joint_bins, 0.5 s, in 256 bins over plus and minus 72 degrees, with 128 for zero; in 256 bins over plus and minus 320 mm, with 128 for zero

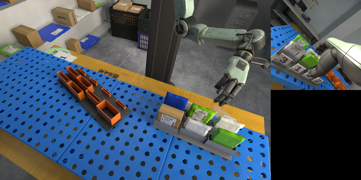R joints -55 17 92 -58 -91 53, 548 328 258, 30 -30 -91, 91 -18 36, 83, tips 20 5 149, 31 107 150, 8 107 150, -13 48 80. Torso joints 730. Camera 1048 94 774, -62 -18 -76, -29 96 1

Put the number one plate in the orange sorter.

125 128 107 118 141 126 98 128 134 128 128 121 128 128 121 128 128 128 128 128
